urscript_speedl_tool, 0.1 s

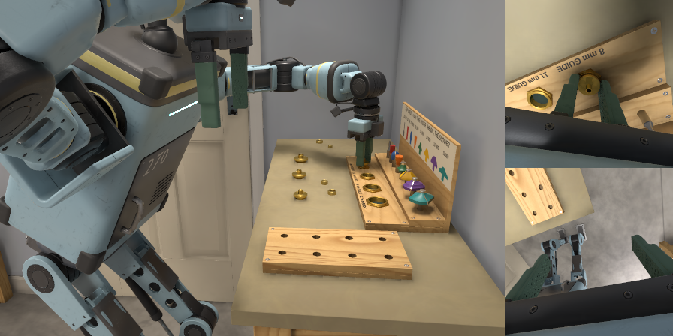R -36 94 501, 1 100 -1, -25 -1 -97, 110. L 298 358 1042, 0 100 0, 69 0 73, 28. Base. Camera 396, -1 33 94, 100 4 0

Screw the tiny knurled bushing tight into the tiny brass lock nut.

speedl(in_tool([0.000, 0.000, 0.000, 0.00, 0.00, 0.00]), a=5) # right
rq_move(0) # right
speedl(in_tool([0.000, 0.000, 0.000, 0.00, -0.01, 0.03]), a=5) # left
rq_move(156) # left
set_base([0.000, 0.000, 0.00])
